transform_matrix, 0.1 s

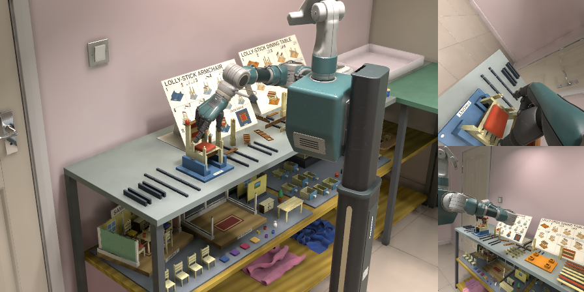R 441 35 140, 25 -5 -97, 15 99 -1, 71, tips 15 -12 123, 16 104 124, 6 43 75, -10 41 65, -21 39 59. Base. Camera -649 1665 1037, 49 -76 -43, -84 -54 1
matrix: -0.955 0.153 0.254 0.441 0.146 0.988 -0.046 0.035 -0.258 -0.007 -0.966 0.140; gripper: 0.071; thumb: 0.015 -0.012 0.123; index: 0.016 0.104 0.124; middle: 0.006 0.043 0.075; ring: -0.010 0.041 0.065; little: -0.021 0.039 0.059
base: 0.000 0.000 0.000

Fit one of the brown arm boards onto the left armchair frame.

matrix: -0.951 0.178 0.251 0.442 0.171 0.984 -0.051 0.032 -0.256 -0.006 -0.967 0.143; gripper: 0.056; thumb: 0.015 0.000 0.124; index: 0.015 0.094 0.125; ring: -0.010 0.041 0.066
